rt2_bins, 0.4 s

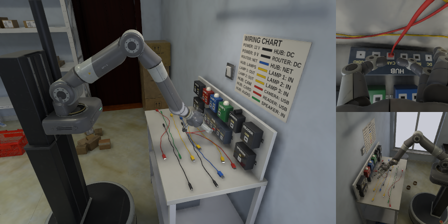R 798 113 63, 74 22 -64, -27 96 2, 22, tips 0 -24 158, 30 110 167, 0 21 160, -30 111 167. Camera 507 -860 671, 4 89 -45, 100 -4 -1

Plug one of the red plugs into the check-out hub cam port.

0 116 127 145 124 170 123 218 128 128 128 128 134 124 128 128 128 128 133 124
